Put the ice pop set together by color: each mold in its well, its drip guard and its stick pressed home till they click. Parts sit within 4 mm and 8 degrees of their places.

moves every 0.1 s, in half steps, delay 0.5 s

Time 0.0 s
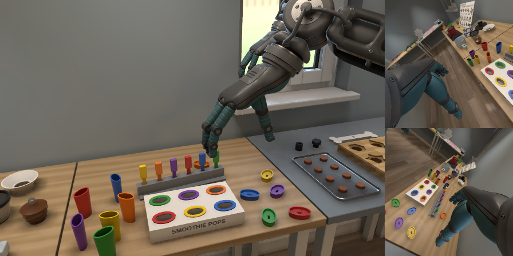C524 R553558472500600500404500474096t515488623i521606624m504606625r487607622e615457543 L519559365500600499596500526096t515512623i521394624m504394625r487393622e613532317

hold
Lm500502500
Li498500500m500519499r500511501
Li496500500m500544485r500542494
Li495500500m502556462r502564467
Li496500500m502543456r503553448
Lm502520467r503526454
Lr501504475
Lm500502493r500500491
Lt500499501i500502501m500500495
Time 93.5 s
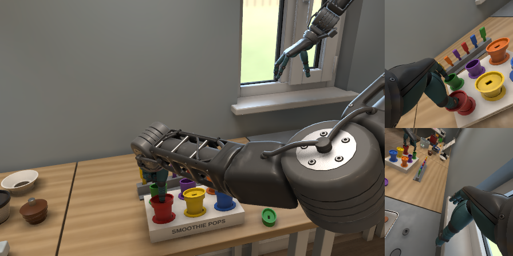C524 R596572530500600500400500500096t515488623i521606624m504606625r487607622e675453521 L473615410497600505526505404036t516488624i515417625m507457574r490460566e540550321

L609486497500470500500t501499499
L629500498497462497500e547506442
L628500500497456497500e549522458
L622500501498452499500
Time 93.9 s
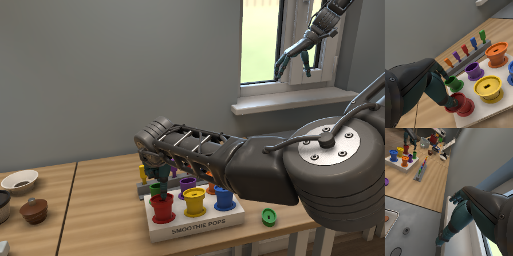C524 R597572530500600500400500500096t515488623i521606624m504606625r487607622e675453521 L477610411497600505529506405038t514490626i515417625m507457574r490460566e540547317

L618498501498450499500
L618500502498450499500
L618502501498448499500
L615514499497450497500
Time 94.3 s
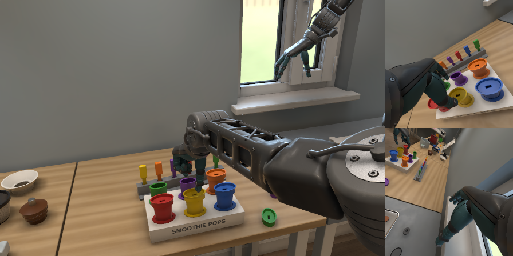C524 R597572530500600500400500500096t515488623i521606624m504606625r487607622e675453521 L502609410497600502554504416037t514489625i515417625m507457574r490460566e549547305

L605532500497452497500
L579562500498458499500
L548588502499464498500e546554534
L523588500499472498500e534538526
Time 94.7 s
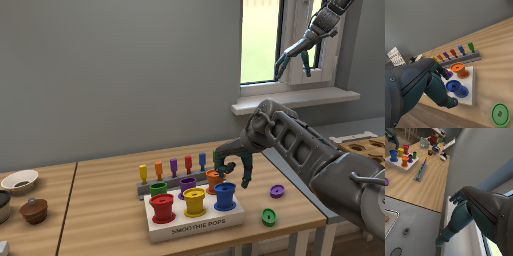C524 R597572530500600500400500500096t515488623i521606624m504606625r487607622e675453521 L528609410497600500581502442037t514489625i515417625m507457574r490460566e558556304

L510574499498482499500e524528521
L504554499498490499500
L502534499500494500500
L500516500
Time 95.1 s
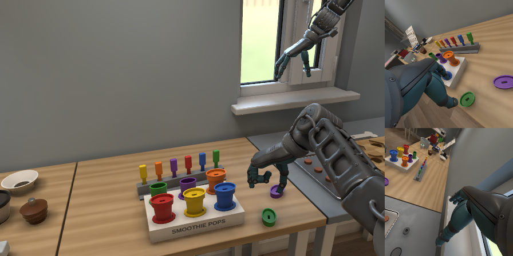C524 R597572530500600500400500500096t515488623i521606624m504606625r487607622e675453521 L547623410500600499596500473037t514489625i515417625m507457574r490460566e568570311

L500506500500498500500
hold
hold
hold
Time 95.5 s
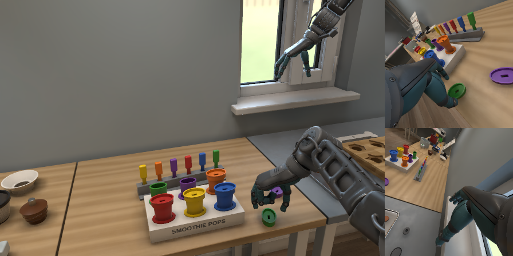C524 R597572530500600500400500500096t515488623i521606624m504606625r487607622e675453521 L547634410500600498598500481037t514489625i515417625m507457574r490460566e573575314

hold
hold
L498498501
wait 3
L501512502t501496500i500505500
L501524502502500501500
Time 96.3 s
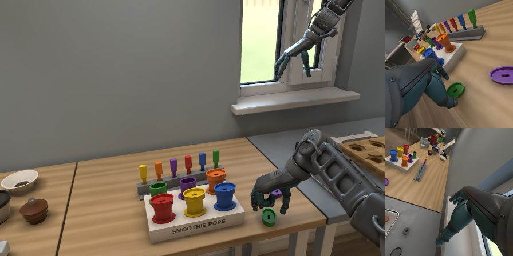C524 R597572530500600500400500500096t515488623i521606624m504606625r487607622e675453521 L547634410500600498598500481037t514489625i515417625m507457574r490460566e573575315

L502526501i500505500
L502522499t500496500i500505500
L500516500i500505500
L498508501t500496500i500505500
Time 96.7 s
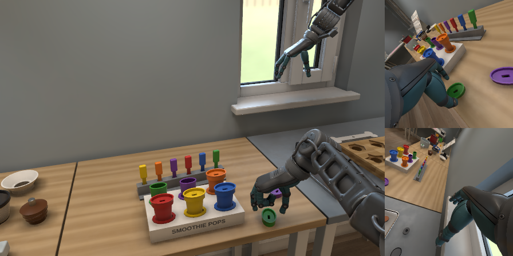C524 R597572530500600500400500500096t515488623i521606624m504606625r487607622e675453521 L547635410500600498598500481036t515488625i515418625m507457574r490460566e573575315

L500504500t500496500i500505500
Lt500496500i500505500
Lt500495500i500505500
Lt500500499i500501500
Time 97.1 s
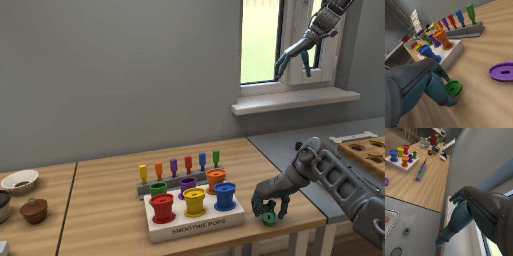C524 R597572530500600500400500500096t515488623i521606624m504606625r487607622e675453521 L547639410499600499598500481028t515484625i515425625m507457574r490460566e574576315

Lt500495499i500504499
L500496500t500491498i501509498m500500497r500500497
L500472500t500488498i501512497
L498442501500502500500t501489498m500500497r500500497e486488493
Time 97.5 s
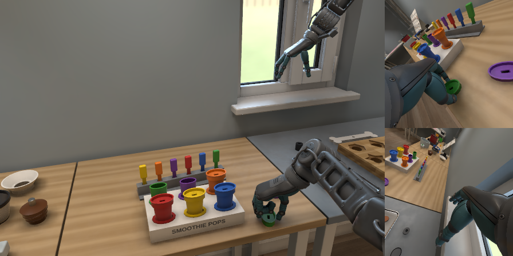C524 R597572530500600500400500500096t515488623i521606624m504606625r487607622e675453521 L547640410499600499598500481023t515480625i515429626m507457574r490460566e574576315

L496410501500506500500t501488498m500500497r500500497e475482490
L490390501500510500500m500500497r500500497e468476490
L468394504500522500500m500500497
L438410510500534500500m500500497r500500497
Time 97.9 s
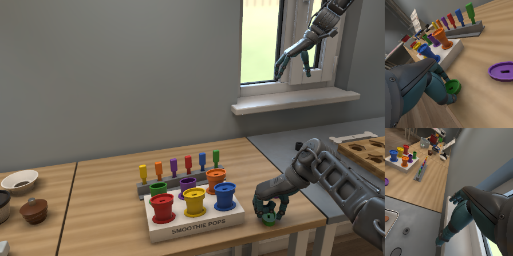C524 R597572530500600500400500500096t515488623i521606624m504606625r487607622e675453521 L547637410499600499598500481021t515479624i515430625m507456572r490460564e574576315

L410446513500542500500
L392480515499546498500t501489498m500500497r500499497
L387498517499550498500
L385500517500552500500
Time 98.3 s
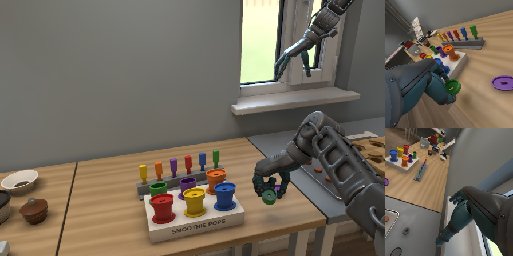C524 R597572530500600500400500500096t515488623i521606624m504606625r487607622e675453521 L542614411499600499595501469020t515479624i515431625m507456568r490460560e567570312

L384502515502552499500m500499498r500499499
L384502515502552499500
L382500516502550499500
L385500517500548500500
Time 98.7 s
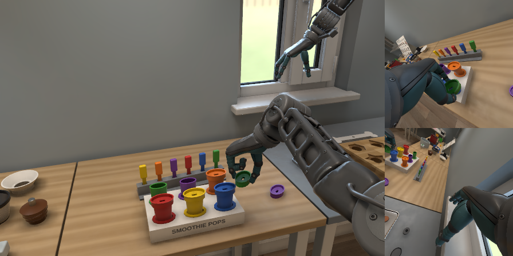C524 R597572530500600500400500500096t515488623i521606624m504606625r487607622e675453521 L523609414500600498581499441020t515479624i515431625m507456565r490459557e556560309

L390502516500542500500
L401504515500534500500
L419506513500526500500
L437510510501518502500
